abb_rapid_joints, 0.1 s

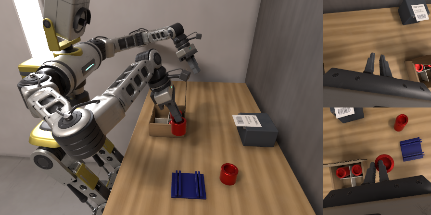R joints 92 45 -76 117 -105 94 66, 464 -153 144, 43 2 -90, 5 -100 0, 11. L joints 87 60 -72 105 -99 73 21, 532 238 159, 52 -24 -82, -41 -91 0, 15. Torso joints 348. Base. Camera 488 -749 533, -11 85 -51, 99 12 -2
T_ROB_R: MoveAbsJ [91.8,45.0,-75.5,116.7,-105.3,93.8,66.1], vmax, fine, tool0;
T_ROB_R: g_MoveTo 10.5;
T_ROB_L: MoveAbsJ [87.4,60.2,-71.6,105.2,-99.0,73.1,21.0], vmax, fine, tool0;
T_ROB_L: g_MoveTo 14.6;
Set_torso [347.9];
Set_base [0.0,0.0,0.0];

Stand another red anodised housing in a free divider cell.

T_ROB_R: MoveAbsJ [91.9,38.5,-76.1,122.2,-105.5,97.4,77.4], vmax, fine, tool0;
T_ROB_R: g_MoveTo 7.8;
T_ROB_L: MoveAbsJ [87.4,60.2,-71.6,105.3,-99.1,73.1,21.0], vmax, fine, tool0;
